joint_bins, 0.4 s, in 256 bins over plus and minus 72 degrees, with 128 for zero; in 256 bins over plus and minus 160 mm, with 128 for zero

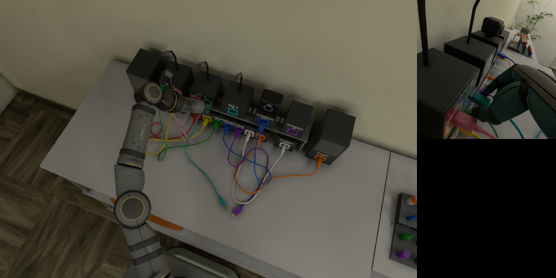R joints 126 -73 96 42 27 82 110, 629 154 148, 48 -8 -87, -1 -100 8, 11, tips 13 23 104, 13 56 105, 6 37 61. Torso joints 494. Base. Camera 163 -66 1000, 39 17 -91, 38 -93 -1

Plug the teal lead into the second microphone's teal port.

107 129 123 162 130 104 133 35 128 128 128 128 128 128 128 128 128 128 128 128 128
